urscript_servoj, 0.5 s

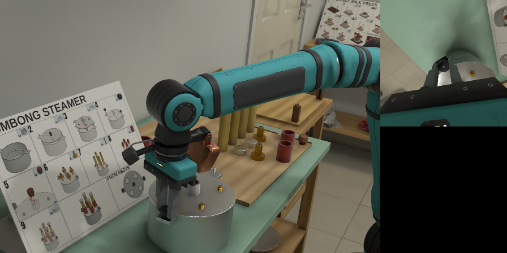R joints -59 16 82 0 82 168, 452 653 942, 0 0 -100, 94 -33 0, 25. Camera -23 1442 1514, 45 -81 -39, -86 -51 7
servoj([-1.0311, 0.2812, 1.4248, -0.0034, 1.4331, 2.9385])
rq_move(197)

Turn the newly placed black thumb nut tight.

servoj([-1.0312, 0.2809, 1.4256, -0.0033, 1.4338, 2.1293])
rq_move(162)
